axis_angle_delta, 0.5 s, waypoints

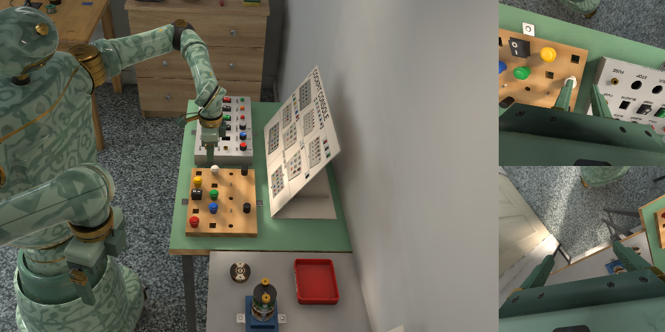R 424 -308 259, 0 0 -100, 0 100 0, 110. L 429 272 64, -1 2 -100, -28 96 2, 33. Base. Camera 763 -707 969, -15 72 -68, 96 26 5

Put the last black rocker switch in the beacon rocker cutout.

right position: 0.0 0.0 0.0; rotation: 0.92 -0.39 0.01 0.1
left position: 0.3 -11.6 -0.4; rotation: -0.75 -0.66 -0.07 0.4
base: 0.0 0.0 0.0
